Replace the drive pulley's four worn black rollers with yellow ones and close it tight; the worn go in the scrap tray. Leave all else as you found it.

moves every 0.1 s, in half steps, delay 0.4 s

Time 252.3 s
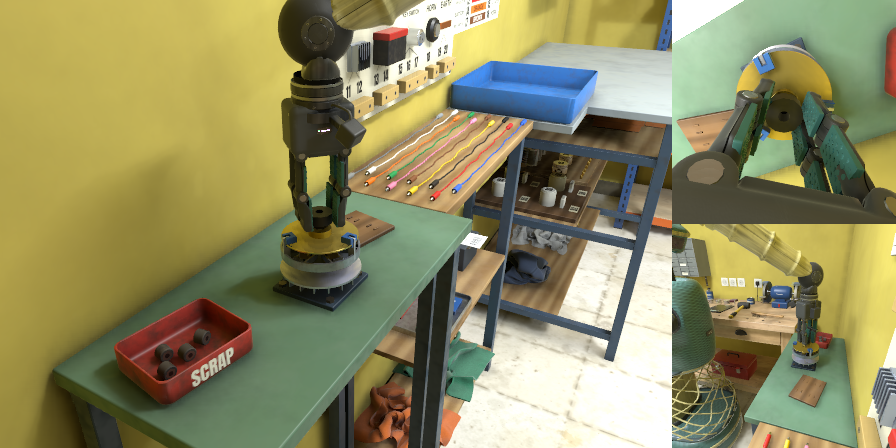C527 R492586418500600500402500480031e600475423

R499498498501610502500e476482405
R499498498501580502500
R499496498501536502500
hold
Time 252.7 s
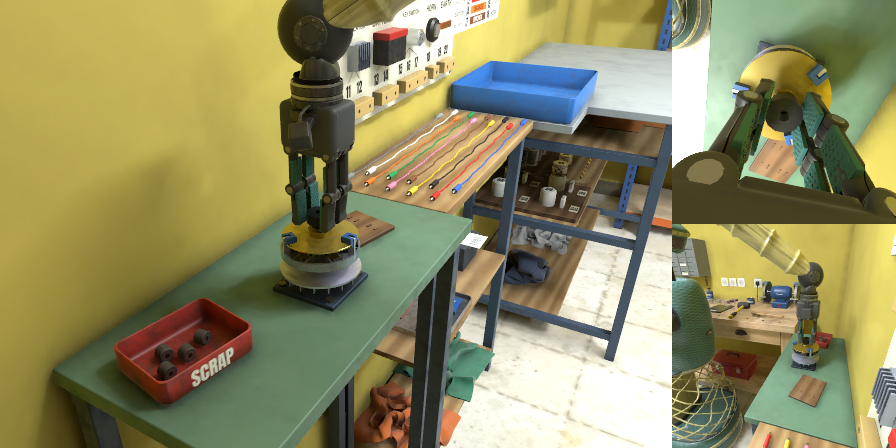C527 R492586418500600500427500569031e594467399

hold
R499496498501474502512
R499498498501446502500
R499498498500418500500e523508571
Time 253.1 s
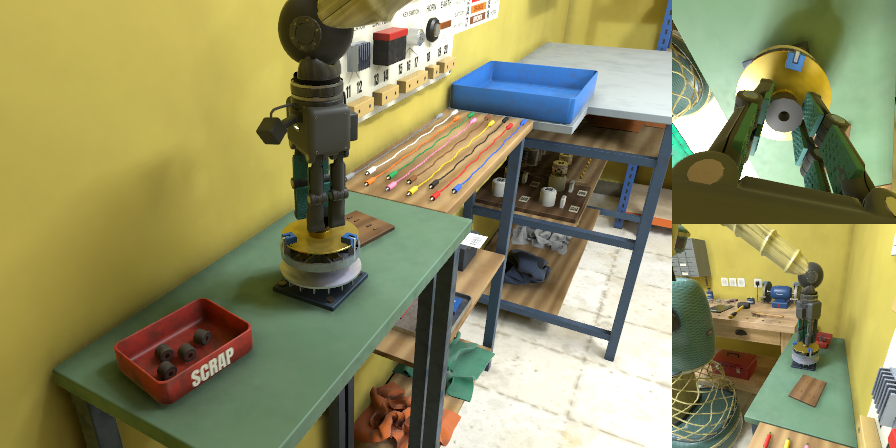C527 R492586418500600500458500591031e591466390

R502500499502398499500
R501500502502390499500e527524596
R500500500500388500500
R500500500500388500500
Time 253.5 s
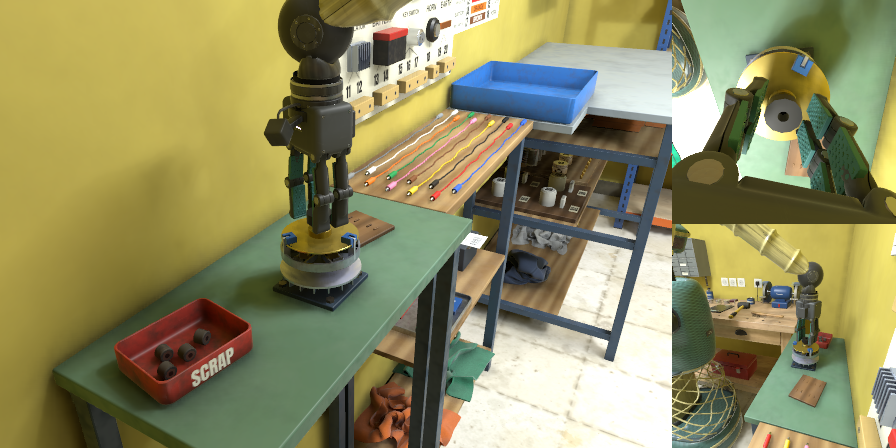C527 R491585418500600500428500569043e594467399

R500500500500390500500e518538585
R502500499500390500500
R500500500500390500500e512544580
R500502500502390499500
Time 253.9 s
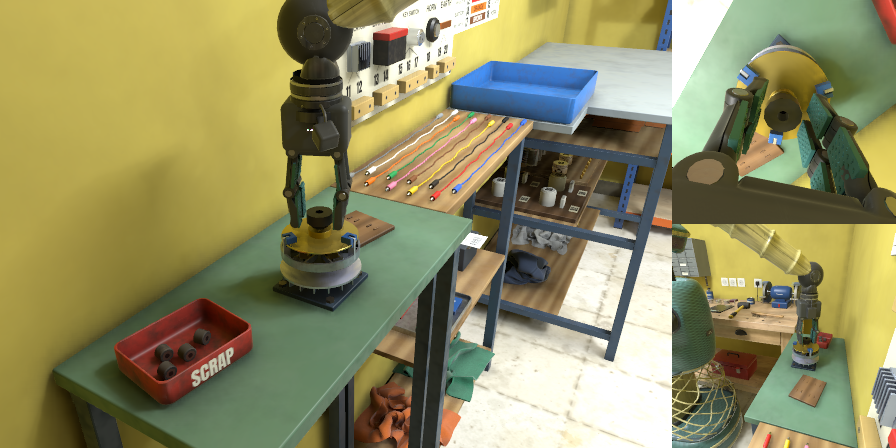C527 R491585418500600500400500491043e599473418

R499502498502390499500e508550568
R500500497500390500500
R500500500500388500500e504550560
R500500500500388500500
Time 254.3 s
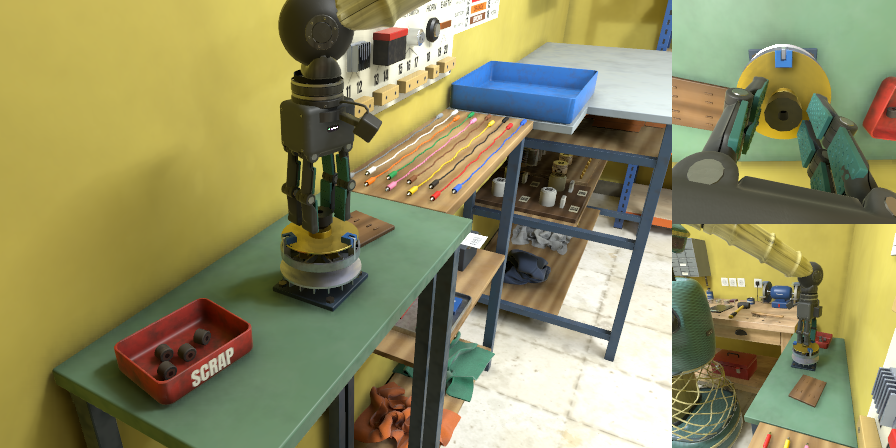C527 R491585418500600500441500420043e602482435

R499502498502390499500e500548548
R502500499502390499500
R500500500500390500500e500546538
R500500500500392500500
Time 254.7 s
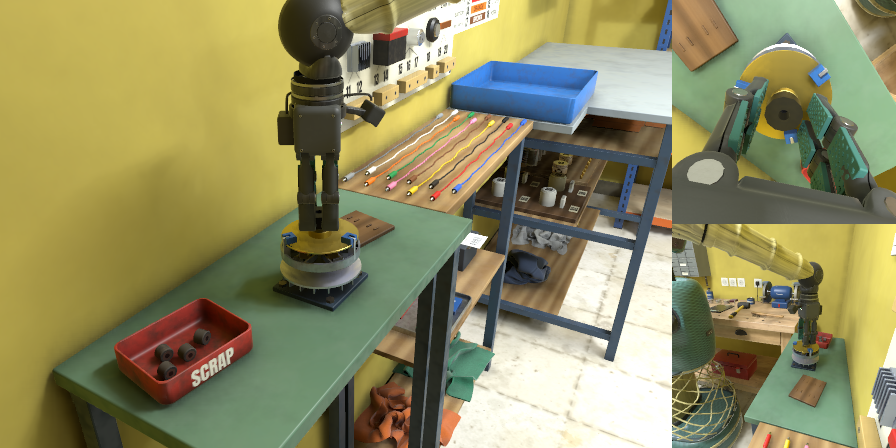C527 R491585418500600500522500402043e603493448

R499502498502394499500e498542532
R500500497502394499500
R500500500500394500500e498540527
R500500500500394500500
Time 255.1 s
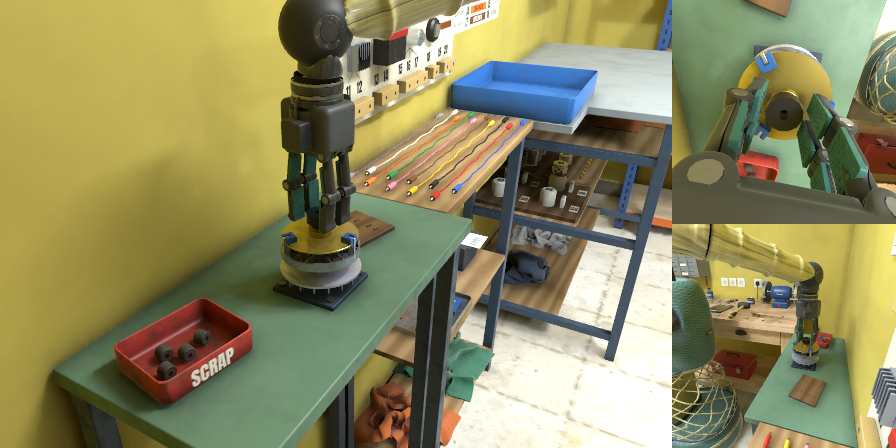C527 R491585418500600500587500451043e603503457

R500500500500396500500e495536522
R500500497500394500500
R502502499502396499500e495534519
R500500497502422499500
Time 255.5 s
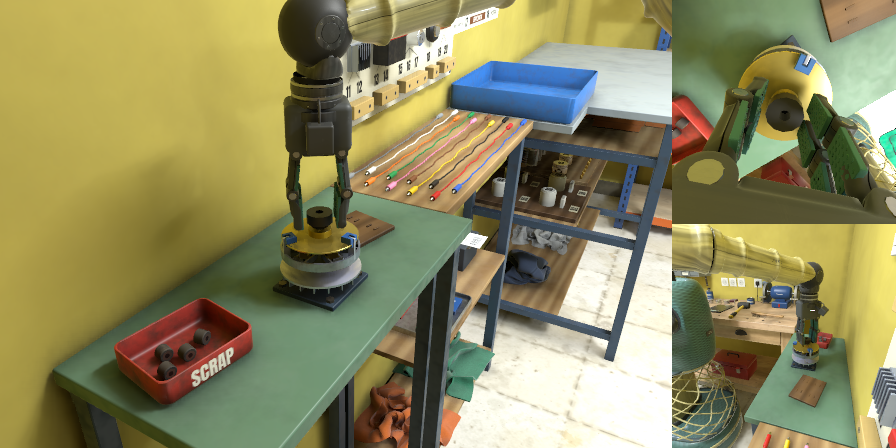C527 R491585419500600500596500529043e602511463

R499500498500466500500
hold
hold
R500500500500504500460
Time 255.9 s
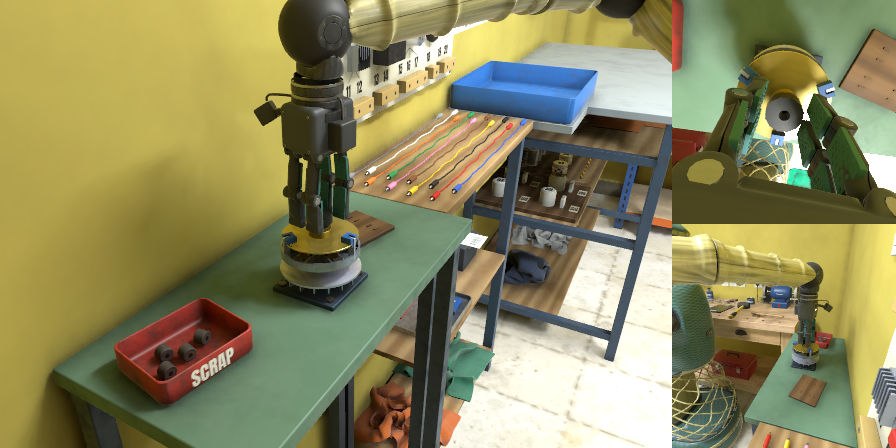C527 R491585418500600501556500583043e601517466

R500500500500524500460
R500500500500550500463
R502500499500578500500e503480488
R502500499500596500500
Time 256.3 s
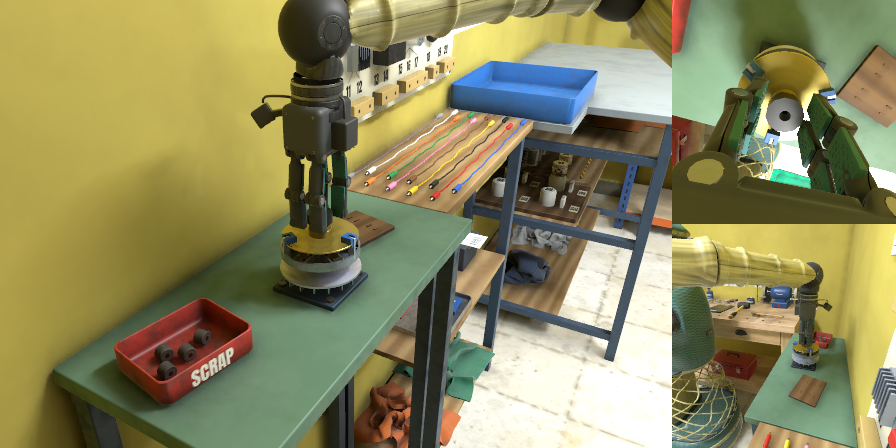C527 R491585418500600500550500587042e601518467

R502500499500606500500e504468482
R500500497500608500500
R500498497498606501500e505464478
R500498497498606501500
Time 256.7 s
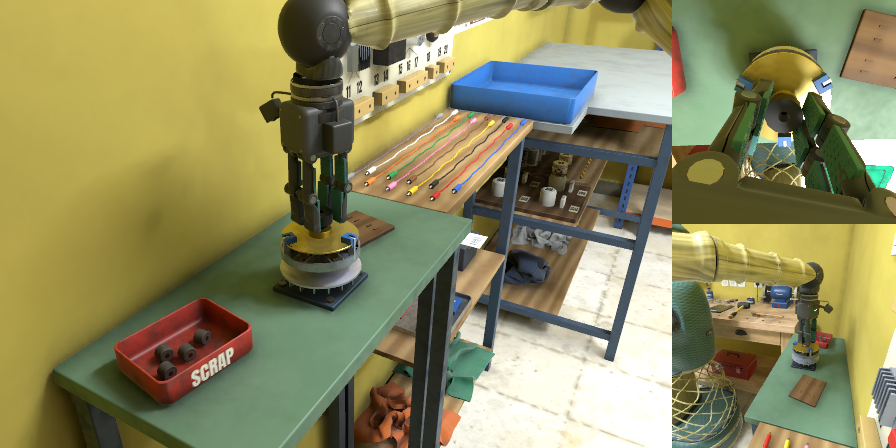C527 R491585419500600500587500549032e602513464

R500498497498606501500e505462473
R500498497500604500500
R499498498500608500500e501460466
R499498498498610501500
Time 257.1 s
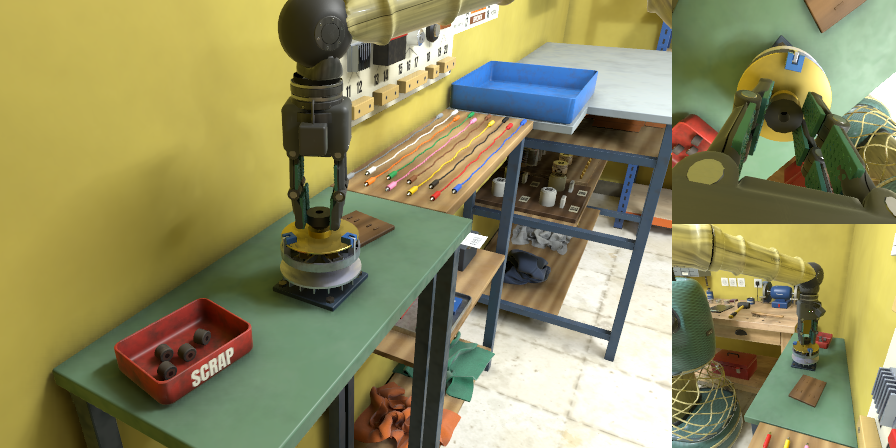C527 R491586419500600500598500479032e602507460

R499498498500610500500e501454459
R499498498500610500500
R498498497500610500500e498452448
R497498500500612500500
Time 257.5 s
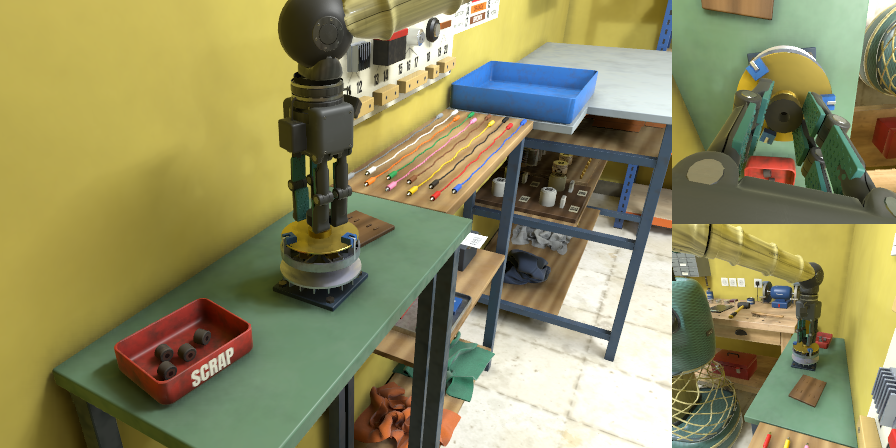C527 R492586419500600500551500414032e603499454

R497498500500612500500e495452438
R497498500500612500500
R497498500501610502500e490454429
R497498500501610502500
